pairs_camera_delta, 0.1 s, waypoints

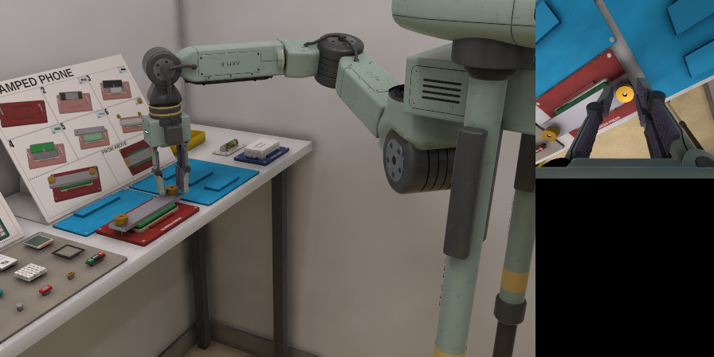R -201 11 1216, 2 93 37, 87 -19 45, 33. Base. Camera 1332, -2 -93 -37

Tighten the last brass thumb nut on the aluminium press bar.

position x=+0 y=+0 z=+0 rotation rx=-0.6 ry=-39.9 rz=-16.0 | base forward=+0 left=+0 turn_left=+0.0
